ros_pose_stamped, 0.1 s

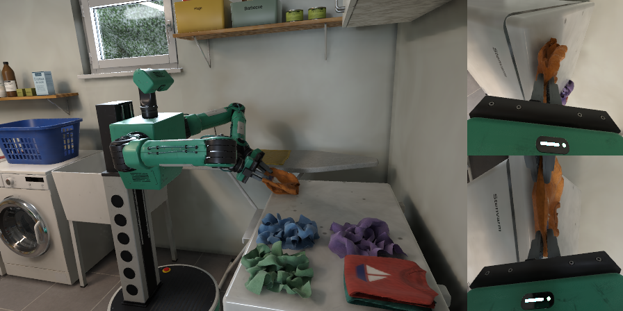R 548 70 61, 81 23 -53, 52 12 85, 9. L 553 173 58, 78 -31 -54, 51 -18 84, 6. Base. Camera 762 -1286 551, -24 93 -26, 97 24 -6
right_pose: {position: {x: 0.5477, y: 0.0696, z: 0.0615}, orientation: {x: 0.536, y: 0.691, z: 0.391, w: 0.285}}
right_gripper: {position: 0.0086}
left_pose: {position: {x: 0.5533, y: 0.1726, z: 0.0583}, orientation: {x: 0.721, y: 0.501, z: 0.267, w: 0.398}}
left_gripper: {position: 0.0064}
base: {forward: 0.0000, left: 0.0000, turn_left: 0.000}

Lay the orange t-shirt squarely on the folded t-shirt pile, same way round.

right_pose: {position: {x: 0.5570, y: 0.0704, z: 0.0828}, orientation: {x: 0.542, y: 0.696, z: 0.382, w: 0.275}}
right_gripper: {position: 0.0088}
left_pose: {position: {x: 0.5634, y: 0.1728, z: 0.0795}, orientation: {x: 0.723, y: 0.509, z: 0.260, w: 0.388}}
left_gripper: {position: 0.0046}
base: {forward: 0.0001, left: 0.0000, turn_left: 0.000}
